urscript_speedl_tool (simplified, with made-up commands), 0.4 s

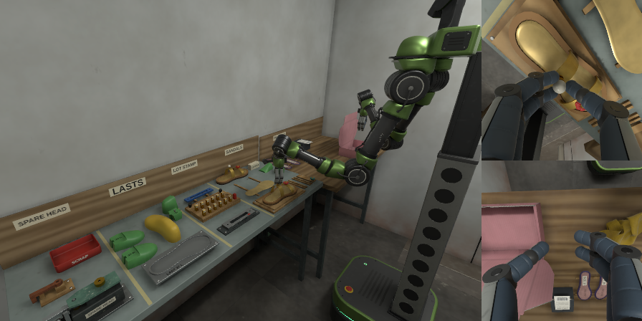R 850 432 1652, 0 100 0, -65 0 -76, 32, tips 0 -25 145, 12 24 147, -12 24 147. L 184 573 1130, 0 100 1, -1 -1 100, 7, tips 0 13 145, 12 -12 146, -12 -11 146. Base. Camera 1504, -1 37 93, 100 2 0

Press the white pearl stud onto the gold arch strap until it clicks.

right: speedl(in_tool([0.000, 0.000, 0.000, 0.00, 0.00, 0.00]), a=5)
right: rq_move(190)
right: set_thumb([0.000, 0.000, 0.000])
right: set_index([0.000, 0.000, 0.000])
right: set_middle([0.000, 0.000, 0.000])
left: speedl(in_tool([-0.001, -0.002, 0.014, -0.01, 0.01, 0.00]), a=5)
left: rq_move(255)
left: set_thumb([0.000, 0.000, 0.000])
left: set_index([0.000, 0.000, 0.000])
left: set_middle([0.000, 0.000, 0.000])
set_base([0.000, 0.000, 0.000])
